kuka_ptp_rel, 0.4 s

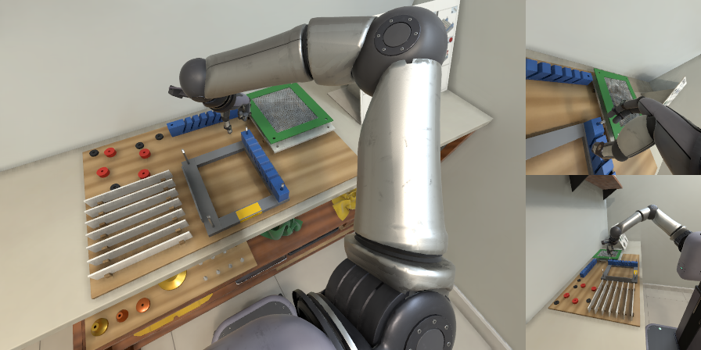R joints 132 29 43 97 -90 -79 114, 543 -170 1007, -1 1 -100, 53 -85 -1, 44, tips 13 11 105, 20 68 105, 5 67 105, -8 34 55. Torso joints 754. Base. Head -27 56. Camera 115 -33 1415, 51 -25 -83, -45 -89 0

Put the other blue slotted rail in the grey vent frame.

PTP_REL {A1 -8.80, A2 -3.14, A3 4.83, A4 -16.72, A5 -0.60, A6 13.95, A7 -29.46}
